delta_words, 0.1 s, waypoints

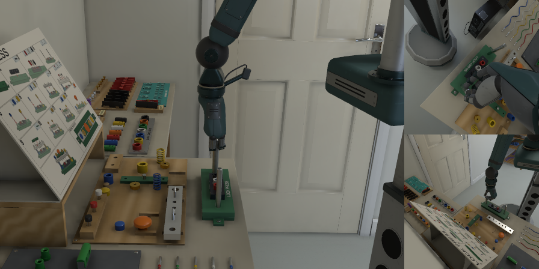R 45 451 1082, 0 80 60, 2 60 -80, 5, tips 12 33 123, 27 59 126, 5 48 122. Base. Camera 558, 1 37 93, 100 -3 0

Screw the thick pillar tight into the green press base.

R down 2 away 2 cw 50 close 5t508531486i493481492m500492495 B500500501
